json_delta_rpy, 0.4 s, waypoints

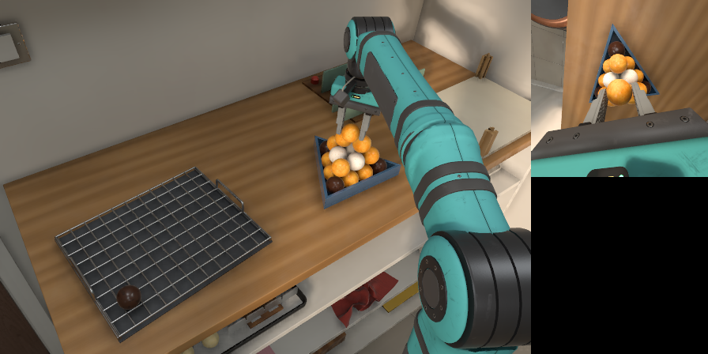R 566 -260 158, 0 0 -100, 81 58 0, 42. Camera -27 336 781, 62 -38 -69, -51 -86 2

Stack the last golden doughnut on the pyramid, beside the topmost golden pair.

{"arm": {"position": {"x": -0.1, "y": 1.8, "z": -40.4}, "rotation": {"roll": -0.1, "pitch": 0.0, "yaw": 0.0}}}
